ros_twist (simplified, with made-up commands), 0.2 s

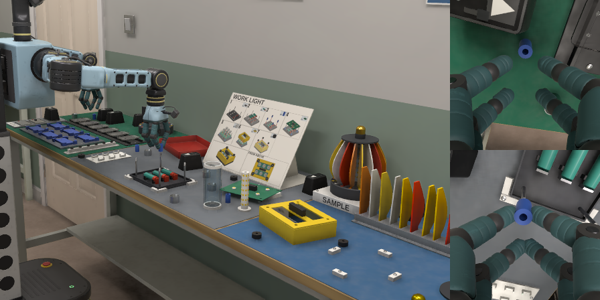R 285 -518 101, 0 0 -100, -93 -36 0, 9, tips 19 -14 130, 19 11 130, -19 5 130, -19 -6 130. L 511 383 60, 0 0 -100, -98 -21 0, 22, tips 18 19 131, 19 -19 131, -19 -19 131, -19 19 131. Base. Camera -776 -2142 604, 62 74 -26, 77 -64 2

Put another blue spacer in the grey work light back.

right_twist: {linear: {x: 0.004, y: -0.001, z: -0.039}, angular: {x: 0.00, y: 0.00, z: 0.00}}
right_gripper: {position: 0.000}
right_thumb: {thumb_x: 0.000, thumb_y: 0.000, thumb_z: 0.000}
right_index: {index_x: 0.000, index_y: 0.000, index_z: 0.000}
right_middle: {middle_x: 0.000, middle_y: 0.000, middle_z: 0.000}
right_ring: {ring_x: 0.000, ring_y: 0.000, ring_z: 0.000}
left_twist: {linear: {x: -0.002, y: -0.001, z: -0.075}, angular: {x: 0.00, y: 0.00, z: 0.00}}
left_gripper: {position: 0.022}
left_thumb: {thumb_x: 0.000, thumb_y: 0.000, thumb_z: 0.000}
left_index: {index_x: 0.000, index_y: 0.000, index_z: 0.000}
left_middle: {middle_x: 0.000, middle_y: 0.000, middle_z: 0.000}
left_ring: {ring_x: 0.000, ring_y: 0.006, ring_z: 0.000}
cmd_vel: {linear: {x: 0.000, y: 0.000}, angular: {z: 0.00}}
